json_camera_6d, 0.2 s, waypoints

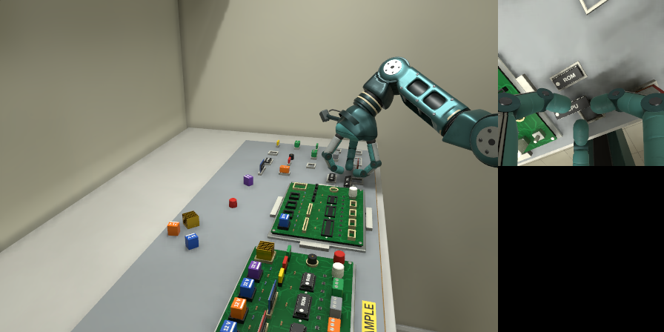R 235 18 886, -8 93 36, 97 -1 25, 26, tips 0 -22 137, 18 11 136, -18 10 136. Base. Camera 388, 0 -92 -38
{"arm": {"position": [0.235, 0.018, 0.886], "rotation": [-0.232, -0.373, 0.898, 0.969, -0.011, 0.246], "gripper": 0.026, "thumb": [0.000, -0.022, 0.137], "index": [0.018, 0.011, 0.136], "middle": [-0.018, 0.010, 0.136]}, "base": [0.000, 0.000, 0.000]}

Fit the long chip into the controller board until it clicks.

{"arm": {"position": [0.236, 0.024, 0.888], "rotation": [-0.232, -0.372, 0.899, 0.969, -0.011, 0.246], "gripper": 0.025, "thumb": [0.000, -0.022, 0.137], "index": [0.019, 0.010, 0.136], "middle": [-0.017, 0.010, 0.136]}, "base": [0.000, 0.000, 0.000]}
